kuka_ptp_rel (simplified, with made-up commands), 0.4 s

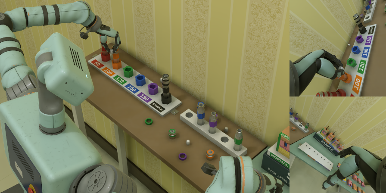R joints 129 134 -83 118 139 -106 47, 317 -470 329, 0 0 -100, 100 0 0, 81, tips 13 -10 103, 18 89 104, 3 90 105. L joints 30 105 -29 101 127 -51 -2, 478 449 132, -1 -1 -100, -92 39 0, 6, tips 13 -29 104, 20 -48 105, 6 -48 105. Torso joints 224. Base. Camera -212 -875 1237, 39 63 -67, 82 -57 -5

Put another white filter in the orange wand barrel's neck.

R: PTP_REL {A1 0.01, A2 0.11, A3 0.07, A4 0.05, A5 0.08, A6 -0.07, A7 0.00}
L: PTP_REL {A1 6.97, A2 -7.51, A3 0.63, A4 -11.00, A5 0.72, A6 -11.88, A7 -0.72}
L: GRIP(4.6)
L: SET_thumb({thumb_x -0.1, thumb_y 0.9, thumb_z 0.5})
L: SET_index({index_x 0.6, index_y -1.1, index_z 0.7})
L: SET_middle({middle_x 0.1, middle_y -1.1, middle_z 0.3})
